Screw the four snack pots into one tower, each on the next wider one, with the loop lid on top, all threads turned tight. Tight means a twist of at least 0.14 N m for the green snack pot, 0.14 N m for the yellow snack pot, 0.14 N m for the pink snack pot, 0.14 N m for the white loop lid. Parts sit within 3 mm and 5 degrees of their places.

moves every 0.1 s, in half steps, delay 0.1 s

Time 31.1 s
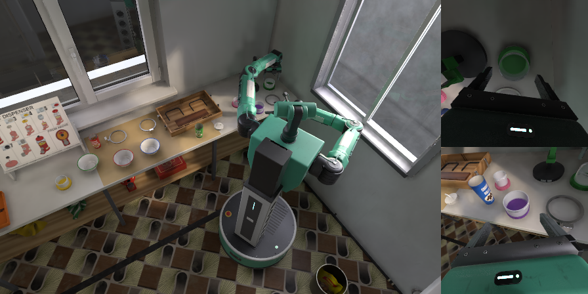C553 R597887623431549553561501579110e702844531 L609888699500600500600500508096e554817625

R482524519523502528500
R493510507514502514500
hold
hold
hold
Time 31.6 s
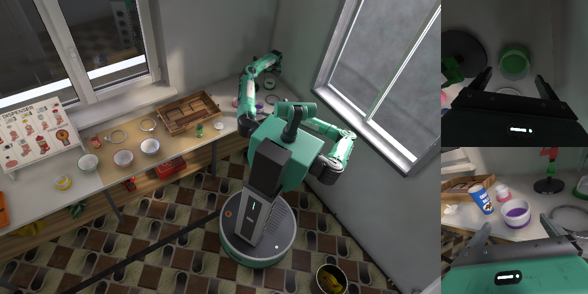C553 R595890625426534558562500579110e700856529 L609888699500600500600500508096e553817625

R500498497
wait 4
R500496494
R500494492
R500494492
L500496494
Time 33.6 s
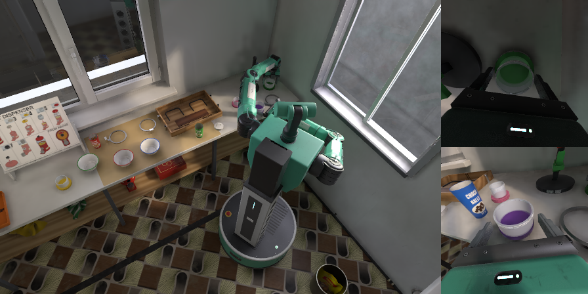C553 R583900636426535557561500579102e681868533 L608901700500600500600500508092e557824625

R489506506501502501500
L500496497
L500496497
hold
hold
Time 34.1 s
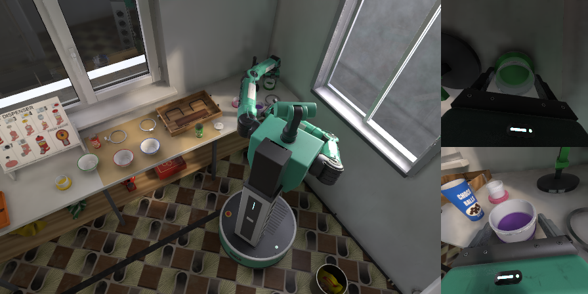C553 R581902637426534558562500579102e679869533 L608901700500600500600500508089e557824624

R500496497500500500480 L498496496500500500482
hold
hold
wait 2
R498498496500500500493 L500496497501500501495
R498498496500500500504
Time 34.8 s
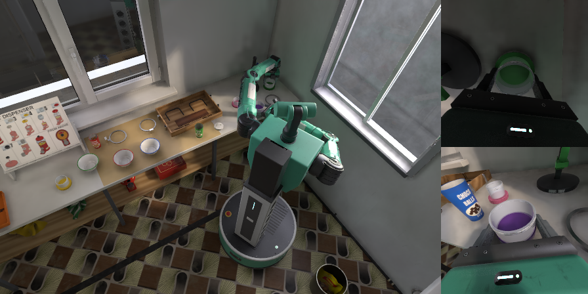C553 R581902637426534558562500579087e679869533 L608901700500600500600500508075e557824624

hold
L500498494
hold
hold
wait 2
L498472490
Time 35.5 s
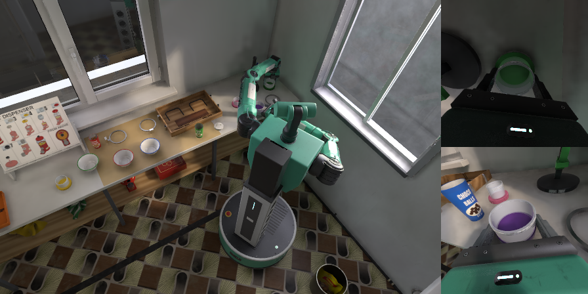C553 R581902637426534558562500579087e678869533 L608901700500600500600500508075e557824624

L498446479
L493426449501500499500
L488426417499498499500e412432497
L479436392499478499500
L473452378499452499500
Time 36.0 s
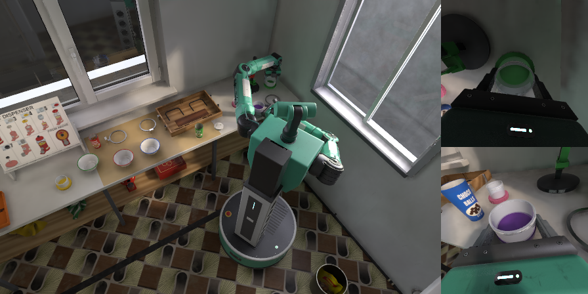C553 R581902637426534558562500579087e678869533 L606886685500600501599500513075e538809624

L463466374499426499500
L454474374497408500500
L446484374497398500500e409478471
L440490377497396500500
L436498384497398500500e406518468
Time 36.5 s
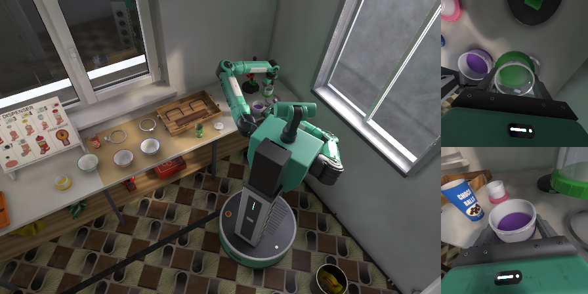C553 R580902637426534558562500579087e678870533 L594880653501600501560499580075e511802616

L434504396497404500500
L443512421499424499500
L459516447500446500500
L480514472499470501500
hold
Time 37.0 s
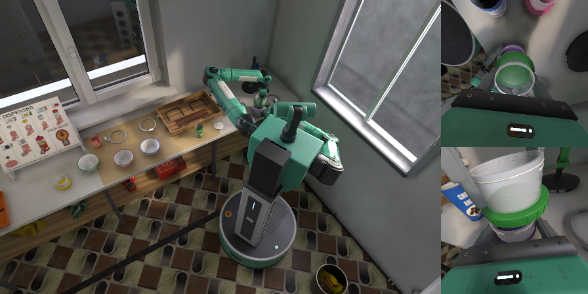C553 R580902637426534558562500579087e678870533 L582883636500600501505499600075e495808610

L500498497
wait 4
L501498499
hold
hold
hold
L496514499
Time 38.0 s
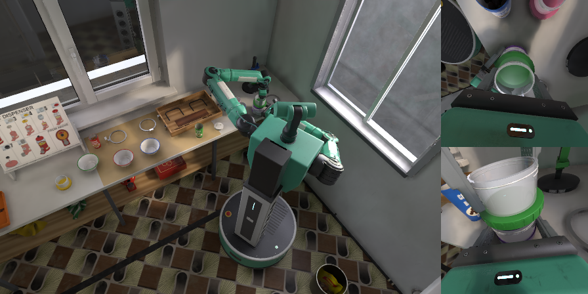C553 R581902637426534558562500579087e678870533 L582883636500600500504500600075e495808610

L492528500
L493530499
L497522497
L500512497
R500496497500500500500
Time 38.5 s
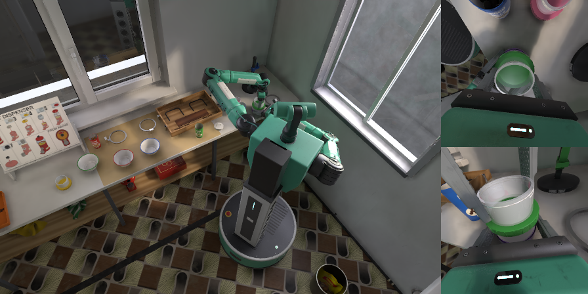C553 R581902637426534558562500579088e678870533 L581889636500600500504500600075e495810610

hold
hold
L500504500500528500500
L501504499500560500500
L501504499501588501500e506496503
L500504497501604501500
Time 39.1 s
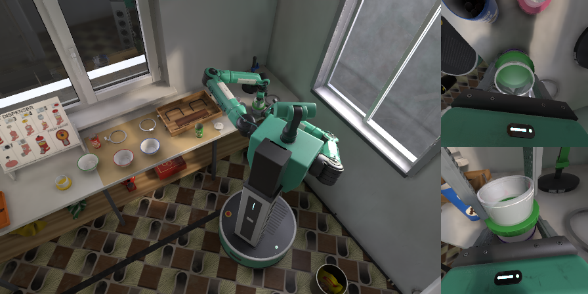C553 R581902637426534558562500579087e678870533 L581889636500600500540500592075e495810610

L500504497501612501500
L500504497500614500500
L500504497500614500500e501500501
L500504497501612501500
L500504497501612501500
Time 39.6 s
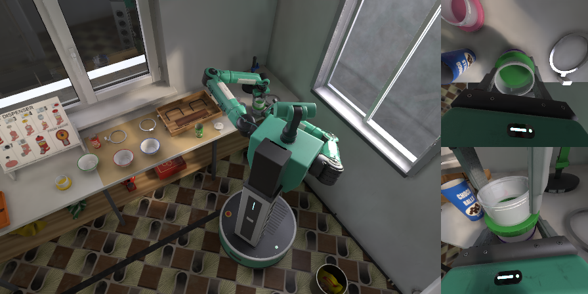C553 R581902637426534558562500579087e678869533 L581889636500600500599500516075e495810610

L499504499501614501500e501502501
L499504499500614500500
L499504499501614501500
L499504499501614501500e506500503
L499504499501614501500
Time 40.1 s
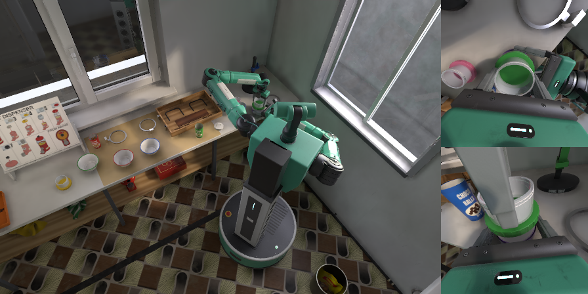C553 R581902637426534558562500579087e678869533 L581889636501600500565499424075e494811610

L499504499501612501500
L499504499501612501500e501500501
L499504499501612501500
L499504499503614503500
L499504499503614500500e501504501
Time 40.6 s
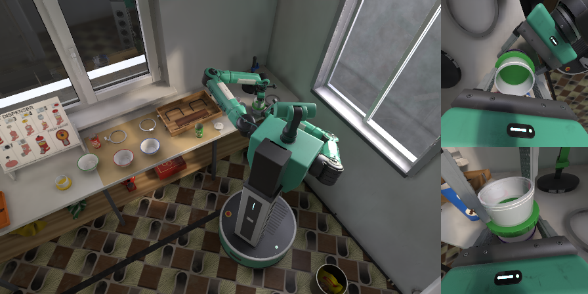C553 R581902637426534558562500579087e678869533 L581889636500600499471499404075e494811610

L499504499503614500500
L499504499501612501500
L500504500501614501500e503502503
L500504500501614501500
L500504500501614501500e506498503
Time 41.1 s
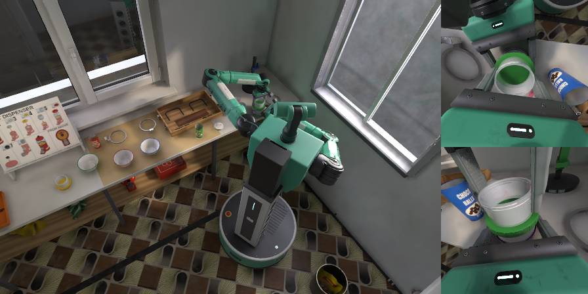C553 R581902637426534558562500579087e678869533 L581890636500600500403500474075e494812610

R500496494 L500504497501614501500
L500504497501612501500
L500504497501612501500e501498501
L500504500501610501500
L501504499501598501500
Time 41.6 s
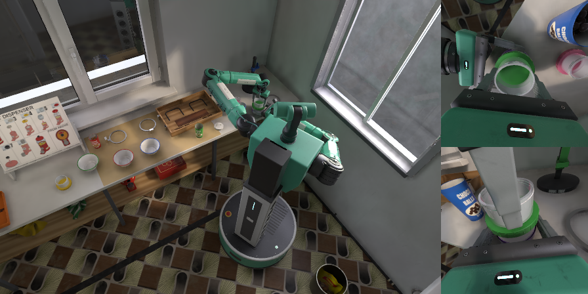C553 R581902637426534558562500579087e678869533 L581890636501600500426501568075e494812610

L499504499501578501500
L499504499501546501500
L499504499501518501513
hold
hold
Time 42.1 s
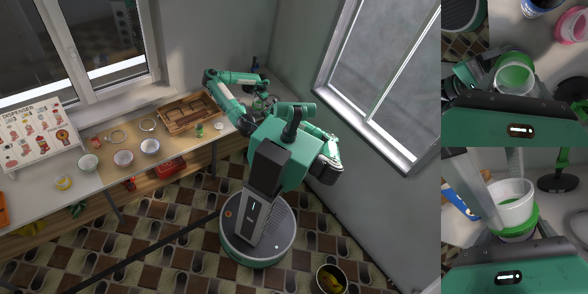C553 R580902637426534558562500579087e679869533 L581891636500600500456500590088e494812610

hold
hold
hold
hold
hold
L501496496500474500500
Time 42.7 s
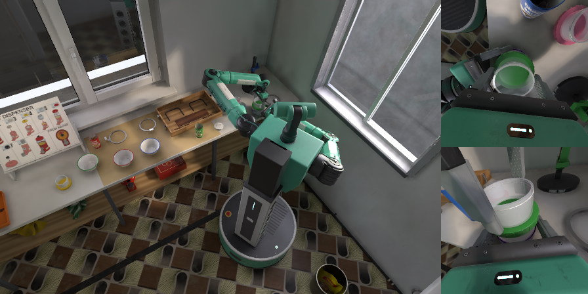C553 R581902637426534558562500579087e679869533 L581891636500600500456500590088e494812610

L501494496500446500500e506496503
L501494496500422500500
L500494497500408497500
L500494497500402497500e499494499
L498494496500400500500
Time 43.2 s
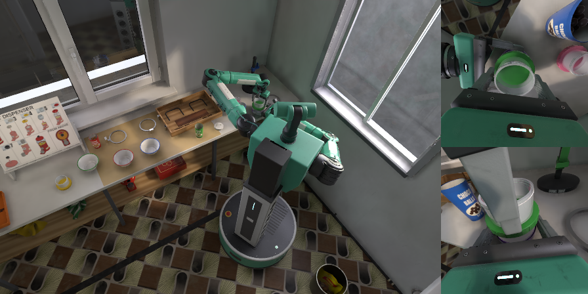C553 R581902637426534558562500579087e679869533 L581890636501600500409501541088e494812610

L501494496500400500500
L500498497500400500500
L500498497499400499500e501500501
L500496497499400499500
L501496499501400499500
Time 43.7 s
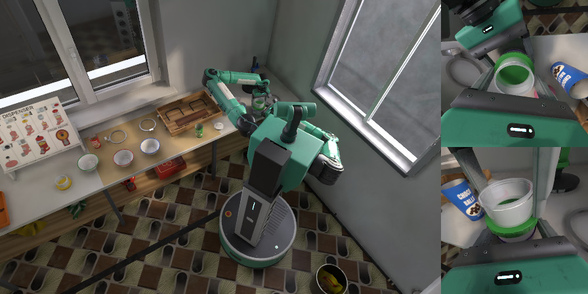C553 R581902637426534558562500579087e679869533 L581889636500600499411500454088e494811610

L500498497500402500500e504496501
L500498497500414500500
L501498499500432500500
L500498497500460500500
L500498497500484500484
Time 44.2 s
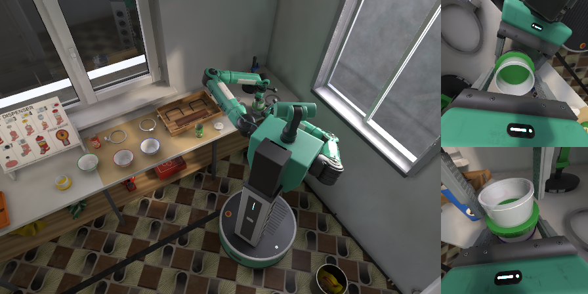C553 R581902637426534558562500579087e679869533 L581890636500600500460500409088e494811610

hold
hold
hold
L500498497501506499500
L500498497501528499494
L500498497500552500500
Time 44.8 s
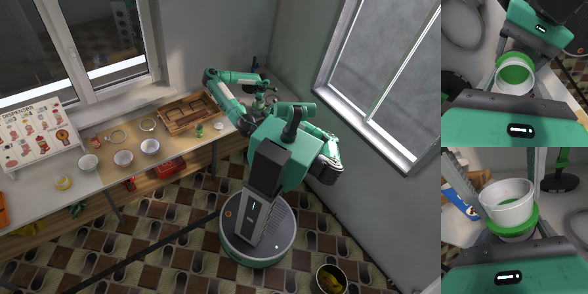C553 R581902637426534558562500579087e679869533 L581890636500600500458500409075e494811610

L500498497501576501500e506496503
L500498497501592501500
L500498497501598501500
L500498497500600500500
L500498497500600500500e506500503
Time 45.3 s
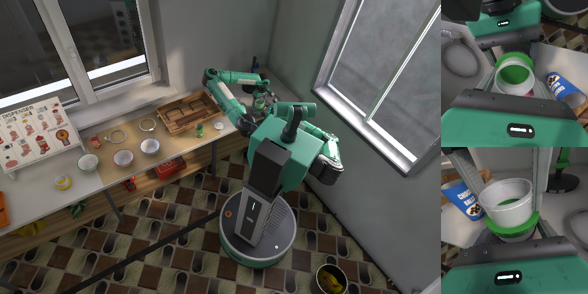C553 R581902637426534558562500579087e679869533 L581890636500600500407500463075e494812610

L501498499501600501500
L500498497501600501500
L500498497501600501500e501500501
L500498497503600500500
L500498497503598500500
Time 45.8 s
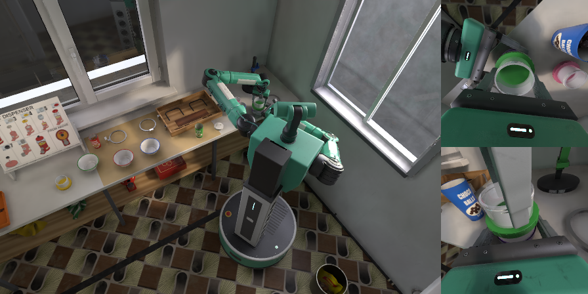C553 R580902637426534558562499579087e679869533 L581890636500600500413500550075e494812610

L500498497500586500500e504496501
L500498497500570500500
L501498499501542501500
hold
L500496497500506500500
